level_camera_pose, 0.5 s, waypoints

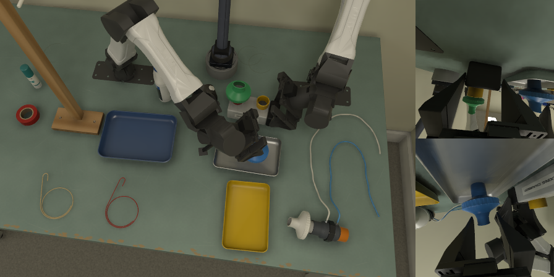R 111 910 404, 82 54 17, -21 1 98, 48. L 175 948 520, -73 66 18, -24 -1 -97, 75. Camera 982, -2 91 42, 100 2 0
R528727351582554517479501598048 L544737380427566518476499403075

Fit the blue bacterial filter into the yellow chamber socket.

R528727351583554517480501598014 L544737380427566518476500403054
